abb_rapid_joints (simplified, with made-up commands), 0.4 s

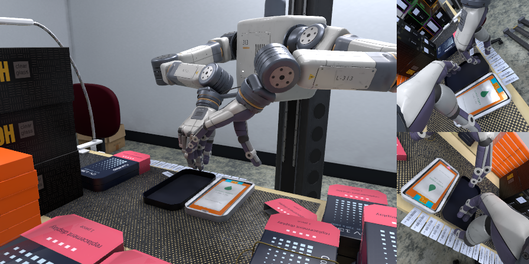R joints 77 -10 -92 85 43 -74 68, 464 242 742, 0 0 -100, 85 53 0, 24, tips 15 27 124, 24 66 125, 6 66 125, -10 40 66, -21 39 60. L joints 32 80 -32 106 105 -63 -41, 473 366 792, 0 0 -100, -55 84 0, 96, tips 15 23 117, 21 -114 119, 4 -115 121, -13 -115 117, -28 -112 97. Torso joints 524. Base. Camera 827 926 1026, -44 -86 -26, -89 46 -1
T_ROB_R: MoveAbsJ [76.6,-10.0,-91.9,84.6,43.1,-73.6,68.4], v10, fine, tool0;
T_ROB_R: g_MoveTo 23.8;
T_ROB_R: Set_thumb [15.1,27.3,124.2];
T_ROB_R: Set_index [23.5,66.2,125.1];
T_ROB_R: Set_middle [6.0,66.0,125.5];
T_ROB_R: Set_ring [-9.8,40.2,66.4];
T_ROB_R: Set_little [-21.3,38.8,59.7];
T_ROB_L: MoveAbsJ [32.2,79.8,-32.1,105.8,105.0,-63.2,-40.7], v10, fine, tool0;
T_ROB_L: g_MoveTo 96.0;
T_ROB_L: Set_thumb [15.3,23.4,116.6];
T_ROB_L: Set_index [20.7,-114.4,119.5];
T_ROB_L: Set_middle [4.0,-115.4,120.7];
T_ROB_L: Set_ring [-12.6,-115.3,117.4];
T_ROB_L: Set_little [-28.1,-111.7,96.9];
Set_torso [523.7];
Set_base [0.0,0.0,0.0];

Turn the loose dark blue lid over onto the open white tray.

T_ROB_R: MoveAbsJ [74.0,-10.1,-93.5,83.2,40.5,-71.7,68.6], v80, fine, tool0;
T_ROB_R: g_MoveTo 8.9;
T_ROB_R: Set_thumb [15.2,35.2,124.3];
T_ROB_R: Set_index [23.5,59.0,125.2];
T_ROB_R: Set_middle [6.0,57.0,125.5];
T_ROB_R: Set_ring [-9.9,40.2,66.7];
T_ROB_R: Set_little [-21.5,38.7,59.3];
T_ROB_L: Set_thumb [15.2,19.6,119.0];
T_ROB_L: Set_index [20.7,-110.3,121.2];
T_ROB_L: Set_middle [4.0,-111.1,122.6];
T_ROB_L: Set_ring [-12.6,-112.1,119.1];
T_ROB_L: Set_little [-28.2,-109.9,98.5];
Set_base [0.1,-0.1,0.0];
